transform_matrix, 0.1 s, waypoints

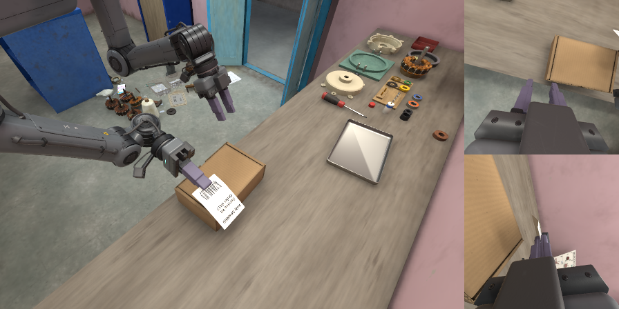R 577 -46 932, 95 -17 -25, 25 -5 97, 0. L 497 187 950, 47 -6 -88, -12 -99 0, 36. Base. Camera 778 -282 1409, -31 56 -77, 87 50 2
right matrix: 0.174 0.245 0.954 0.577 0.985 -0.046 -0.168 -0.046 0.002 0.968 -0.249 0.932; gripper: 0.000
left matrix: 0.875 -0.119 0.468 0.497 -0.103 -0.993 -0.060 0.187 0.472 0.004 -0.881 0.950; gripper: 0.036
base: 0.000 0.000 0.000

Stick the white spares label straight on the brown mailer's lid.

right matrix: 0.212 0.212 0.954 0.559 0.977 -0.045 -0.207 -0.016 -0.001 0.976 -0.217 0.932
left matrix: 0.871 -0.117 0.477 0.497 -0.101 -0.993 -0.060 0.188 0.481 0.004 -0.877 0.950
